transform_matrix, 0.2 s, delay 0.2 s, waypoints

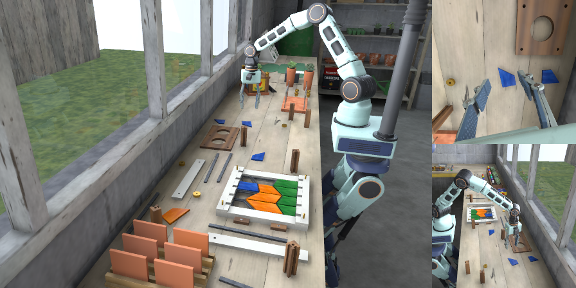R 513 -220 131, 0 1 -100, 96 30 0, 65. Base. Camera 257 1455 708, 23 -87 -43, -97 -26 1
matrix: -0.296 0.955 0.000 0.513 0.955 0.296 0.005 -0.220 0.005 0.001 -1.000 0.131; gripper: 0.065
base: 0.000 0.000 0.000

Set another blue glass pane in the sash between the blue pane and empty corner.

matrix: -0.246 0.969 0.007 0.524 0.969 0.246 0.000 -0.265 -0.002 0.007 -1.000 0.092
